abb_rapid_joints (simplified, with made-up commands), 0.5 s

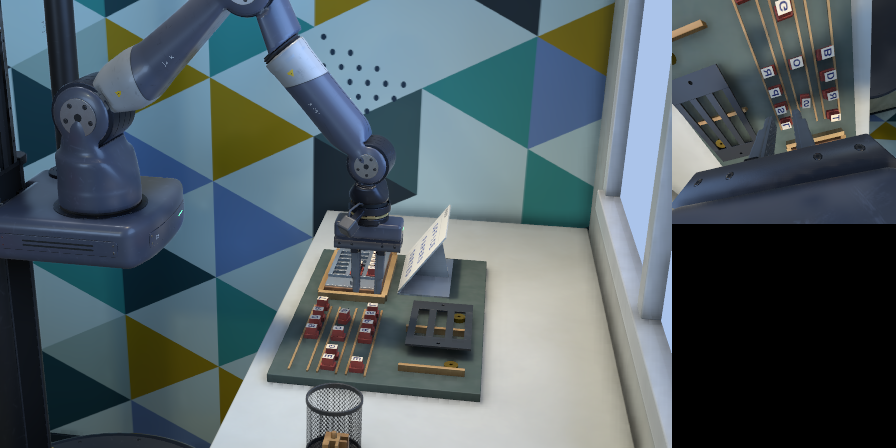R joints 4 57 82 1 42 85, 545 -35 91, 0 1 -100, -100 0 0, 25. Torso joints 531. Base. Camera 735 -1555 785, -15 92 -36, 99 17 2
MoveAbsJ [4.4,56.5,82.2,0.9,41.6,84.8], v10, fine, tool0;
g_MoveTo 25.4;
Set_torso [530.9];
Set_base [0.0,0.0,0.0];

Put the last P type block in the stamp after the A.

MoveAbsJ [7.5,61.3,79.0,0.2,39.8,82.3], v100, fine, tool0;
Set_base [0.0,-0.2,0.0];
